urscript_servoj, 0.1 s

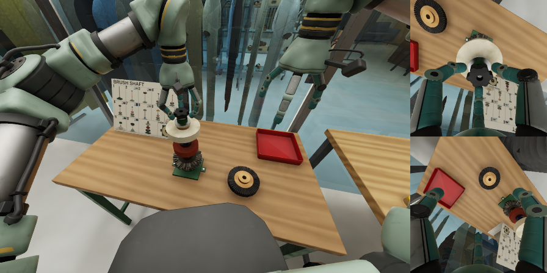R joints 128 49 -93 103 -112 139 104, 410 -262 365, 0 0 -100, 14 99 0, 135, tips 0 -76 147, 65 38 147, -65 38 147. L joints 106 11 -74 82 -134 144 142, 489 18 311, 0 0 -100, -55 83 0, 53, tips 0 35 146, 29 -17 146, -30 -17 146. Torso joints 255. Base. Head -7 43. Camera 108 -11 555, 72 -9 -69, -12 -99 0
servoj([2.2291, 0.8469, -1.6159, 1.8036, -1.9608, 2.4270, 1.8213]) # right
rq_move(13) # right
set_thumb([0.000, -0.076, 0.147]) # right
set_index([0.065, 0.038, 0.147]) # right
set_middle([-0.065, 0.038, 0.147]) # right
servoj([1.8423, 0.1985, -1.2900, 1.4239, -2.3314, 2.5048, 2.4751]) # left
rq_move(160) # left
set_thumb([0.000, 0.035, 0.146]) # left
set_index([0.029, -0.017, 0.146]) # left
set_middle([-0.030, -0.017, 0.146]) # left
set_torso([0.255])
set_base([0.000, 0.000, 0.0000])
set_head([-0.1200, 0.7515])

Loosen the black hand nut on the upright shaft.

rq_move(12) # right
set_thumb([0.000, -0.076, 0.148]) # right
set_index([0.066, 0.038, 0.147]) # right
set_middle([-0.066, 0.038, 0.147]) # right
servoj([1.8705, 0.2072, -1.3378, 1.4236, -2.2483, 2.4352, 2.1671]) # left
rq_move(147) # left
set_thumb([0.000, 0.039, 0.147]) # left
set_index([0.032, -0.018, 0.147]) # left
set_middle([-0.033, -0.018, 0.147]) # left
set_base([0.000, 0.000, 0.0002])
